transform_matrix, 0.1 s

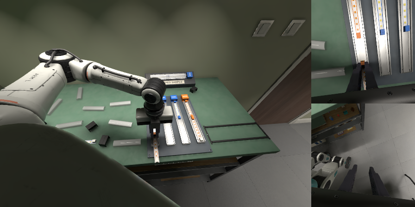R 259 -400 153, 0 0 -100, 8 -100 0, 38. L 354 170 35, 0 0 -100, 58 -82 0, 11. Base. Head 30 46. Camera 140 40 499, 60 35 -72, 50 -87 0
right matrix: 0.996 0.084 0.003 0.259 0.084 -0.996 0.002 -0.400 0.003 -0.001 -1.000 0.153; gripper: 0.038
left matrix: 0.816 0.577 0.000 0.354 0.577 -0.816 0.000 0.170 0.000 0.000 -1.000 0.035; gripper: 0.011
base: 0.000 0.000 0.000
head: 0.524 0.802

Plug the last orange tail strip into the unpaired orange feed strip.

right matrix: 0.996 0.084 0.003 0.259 0.084 -0.996 0.001 -0.400 0.003 -0.001 -1.000 0.153
left matrix: 0.816 0.578 0.002 0.385 0.578 -0.816 0.000 0.191 0.001 0.001 -1.000 0.035; gripper: 0.000
